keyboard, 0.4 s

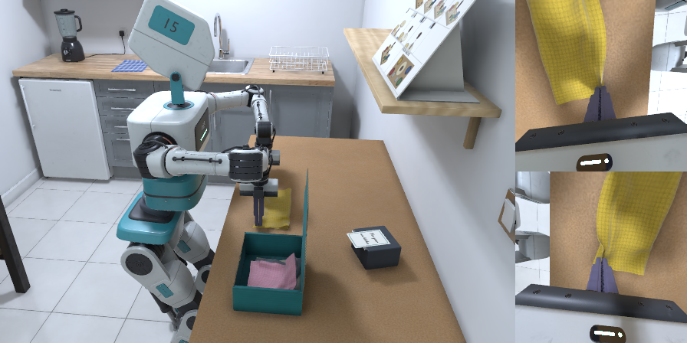R 7 854 1234, 0 100 0, 100 0 -6, 3. L 25 854 1471, -1 100 0, -100 -1 6, 2. Base. Camera 1673, 0 47 88, 100 0 0

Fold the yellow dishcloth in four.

R> a6 s4 z10 L> a1 w4 z10
